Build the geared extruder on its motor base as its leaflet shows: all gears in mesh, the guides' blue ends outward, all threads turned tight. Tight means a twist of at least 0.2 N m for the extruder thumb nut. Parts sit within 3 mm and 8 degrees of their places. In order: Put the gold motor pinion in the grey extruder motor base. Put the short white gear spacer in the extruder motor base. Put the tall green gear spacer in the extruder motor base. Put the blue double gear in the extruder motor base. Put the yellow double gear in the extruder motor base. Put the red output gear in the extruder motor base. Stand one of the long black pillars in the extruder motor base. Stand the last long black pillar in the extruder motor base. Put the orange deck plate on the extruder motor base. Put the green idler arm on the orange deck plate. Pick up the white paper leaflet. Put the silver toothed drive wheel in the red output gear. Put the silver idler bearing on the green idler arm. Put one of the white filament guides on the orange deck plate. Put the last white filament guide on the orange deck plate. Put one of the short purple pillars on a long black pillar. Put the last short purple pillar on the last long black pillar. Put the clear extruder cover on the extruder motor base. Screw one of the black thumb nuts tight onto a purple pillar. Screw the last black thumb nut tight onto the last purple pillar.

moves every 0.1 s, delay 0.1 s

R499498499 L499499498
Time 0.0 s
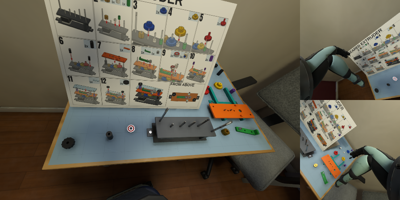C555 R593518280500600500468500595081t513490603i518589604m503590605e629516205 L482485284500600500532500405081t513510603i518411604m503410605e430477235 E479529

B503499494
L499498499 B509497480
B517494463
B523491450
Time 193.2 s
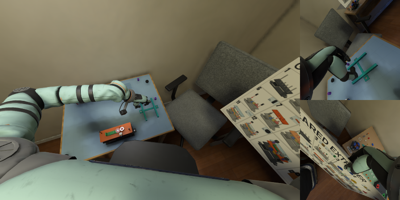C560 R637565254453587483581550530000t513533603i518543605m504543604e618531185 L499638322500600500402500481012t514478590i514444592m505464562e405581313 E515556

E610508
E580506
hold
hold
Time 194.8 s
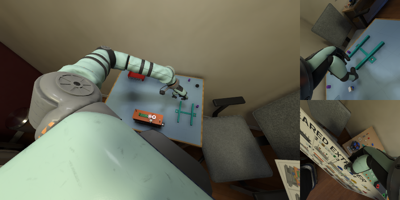C561 R634564196450587504586550494000t513533603i518543605m504543604e587531140 L536652337500600499405500531015t514480590i514442592m505464562e447578345 E539558

L500525543501505500500
L499521535501504499500
L499515525501503499500
L499507514
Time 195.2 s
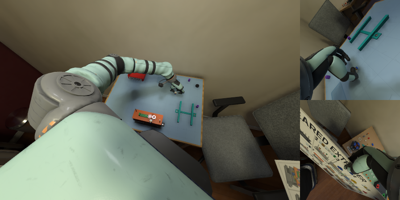C561 R633564196450587504586550494000t513533603i518543605m504543604e587531140 L536663354500600499407501537015t514480590i514442592m505464562e454585342 E539558

hold
hold
hold
hold
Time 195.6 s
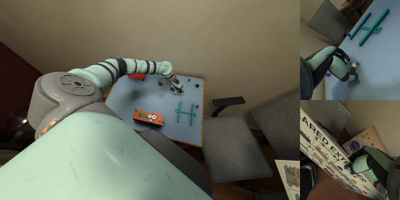C561 R633564196450587504586550494000t513533603i518543605m504543604e587531140 L536664357501600500407501538015t514480590i514442592m505464562e457587341 E539558

hold
hold
hold
L499498500
hold
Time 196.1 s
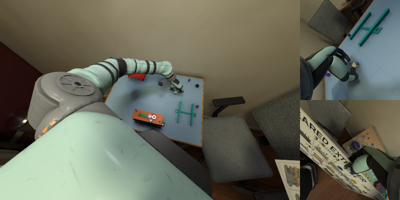C561 R633564196450587504586550494000t513533603i518543605m504543604e587531140 L536664357500600500407500538015t514480590i514442592m505464562e457587341 E539558

L499499500
hold
L499501500500499500500t500495500i500505500
L499506500500496500500
L498510500500496500500i500505500
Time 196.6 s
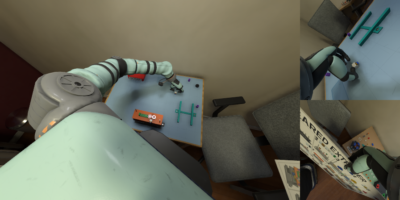C561 R633564196450587504586550494000t513533603i518543605m504543604e587531140 L537665357500600500407500536012t514478590i514443592m505464562e457587341 E539558

L498510500500498500500i501505500
L499506499500499500500i501505500
L499502499t501499500i501505500
Lt500498500i500505500
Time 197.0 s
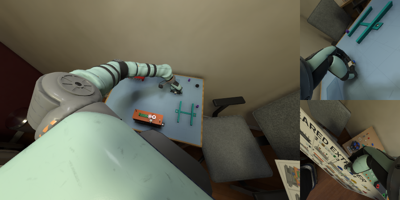C561 R633564196450587504586550494000t513533603i518543605m504543604e587531140 L536669356500600500406500533006t514475590i515449592m505464562e458590339 E539558

Lt500501500i500501499
Lt500499499i500502498m500500499
Lt500496498i501504497m500500497
Lt501494497i501505497
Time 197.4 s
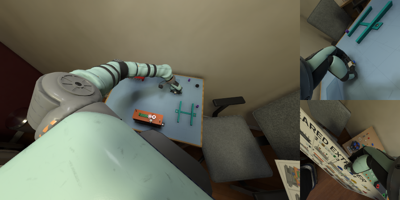C561 R633564196450587504586550494000t513533603i518543605m504543604e587531140 L536669357500600500406500533005t514475590i515451591m505463561e458590339 E539558

Lm500500497
Lt501494498i501506498m500500497
L497495498500504500500
L494489495500510500500m500500497
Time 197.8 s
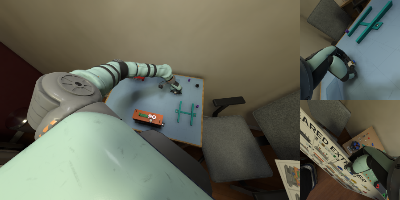C561 R633564196450587504586550494000t513533603i518543605m504543604e587531140 L536669356500600500406500534004t515474590i515451591m505463558e458590339 E539558

L490486490500519500500i501506497
L486487483500529500500
L482488481500535500500m500500498
L481487480499536500500
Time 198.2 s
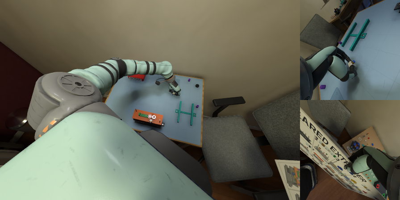C561 R633564196450587504586550494000t513533603i518543605m504543604e587531140 L531663350500600501428500569004t515474590i515451592m505463556e456588341 E539558

L482487480499537500500
L482488480500537500500t500494498m500499498
L482488479500537501500e507491505
L482487479499537501500e508490505
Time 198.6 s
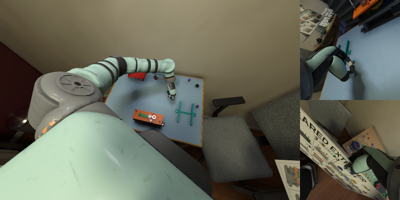C561 R633564196450587504586550494000t513533603i518543605m504543604e587531140 L524659342501600501469500595004t515474590i515451592m505463554e457586342 E539558

L481487480499537501500e507491504
L481488480500537500500e506492504
L481488480500536500500
L482488479500536501500
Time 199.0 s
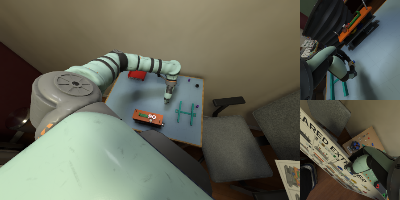C561 R633564196450587504586550494000t513533603i518543605m504543604e587531140 L515653332501600500531499595005t514474590i515451592m505462553e459581344 E539558

L482488479500537501500
L482488480499537501500
L481488480499537501500
L481488479500537501500
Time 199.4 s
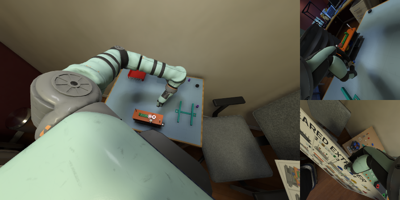C561 R633564196450587504586550494000t513533603i518543605m504543604e587531140 L507648323500600500577500564005t514474590i515451592m505462553e461578346 E539558

L481488479500536501500
L482488480500536500500
L482488480500537500500
L481488480500536501500
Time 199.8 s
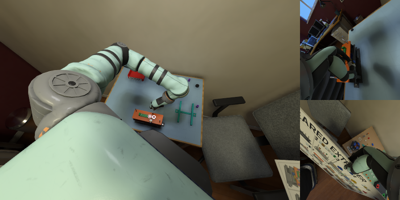C561 R633564196450587504586550494000t513533603i518543605m504543604e587531140 L501644316501600500598499520005t514474590i515451592m505462553e463576346 E539558

Rt505537475m501487492 L484494483500530501500
L490505489500519501500
L494509494500510500500
Rm501489494 L497505498
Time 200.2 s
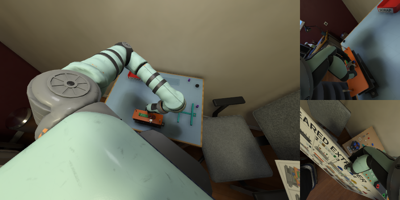C561 R633564196450587504586550494000t513533603i518543605m503543603e587531140 L495644309500600501598500480005t514474590i515451592m505462553e467576346 E539558

hold
hold
Rt505536475m500485490
Rm500483489 L499499500499501502500
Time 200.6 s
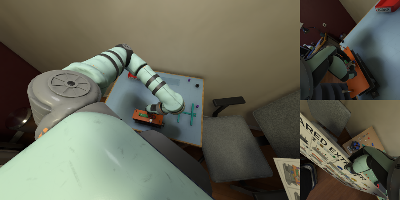C561 R633564196450587504586550494000t513534603i518543605m505544604e587531140 L495644309500600500598500479005t514474590i515451592m505462553e466577346 E539558

L498500501499503505500
Rt506536475m501486491 L498502501499502505500
Rm501488493 L499504500
Rm502490494 L499504500
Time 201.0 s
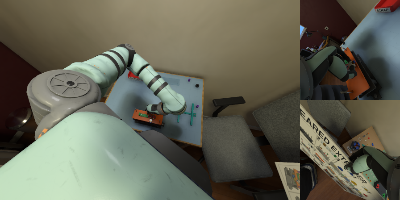C561 R633564196450587504586550494000t513534603i518543605m503542603e587531140 L495645309494600499597505477005t514474590i515451592m505462553e469576345 E539558

L498504500
Rm501488493 L498504499e498507497
Rm503491495 Le499506497
L499500500
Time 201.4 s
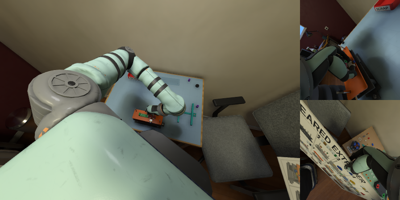C561 R633564196450587504586550494000t513534603i518543605m502543604e587531140 L495648309494600499597505477005t514474590i515451592m505462553e468579344 E539558

Ri497478487m502489494
Rt505535476m502487493 L499499500500501500500
Lt500496499i501504498
L499500500t500499499i500501499
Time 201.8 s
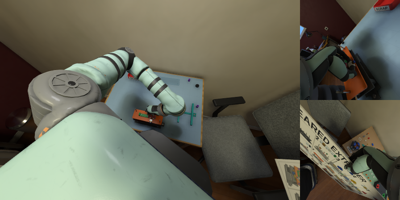C561 R633564196450587504586550494000t513534603i518543605m502543604e587531140 L495648309494600499597505476005t514474590i515451592m505462553e468579344 E539558

Rm502489494 Lt500501500i500499500
Lt500502500i500498500
L498498500t500503500i500498500
Rm500485490 Lt500503500i500498500
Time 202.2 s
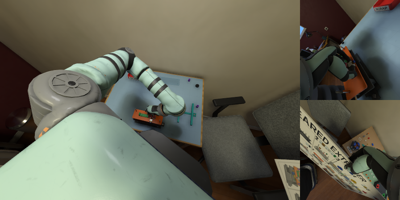C561 R633564196450587504586550494000t513534603i518543605m505544604e587531140 L495648309494600499597505476007t514476590i515449592m505462553e468579344 E539558

Rm500483489 Lt500504500i499494500m500500502
L499499500t500502500m500500505
Rm501485491 L500497500500499500500t500500501m500502506
Rm501487493 L503488501500496499500t500499500m500501506
